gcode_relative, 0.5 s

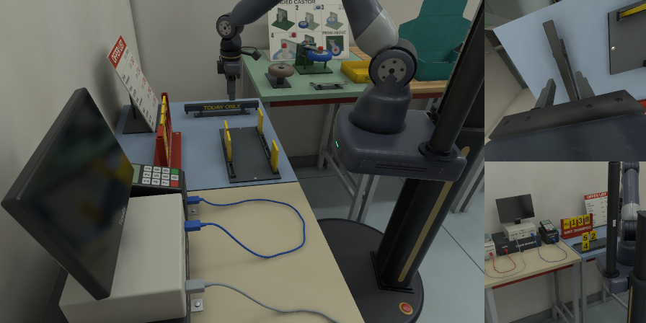R 521 -129 77, -1 0 -100, -29 96 0, 42. Base. Camera 350 898 533, 10 -81 -58, -99 -13 1

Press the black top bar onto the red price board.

G91 G1 X26.4 Y7.6 Z-26.9 A0.0 B0.0 C0.0 S31.9
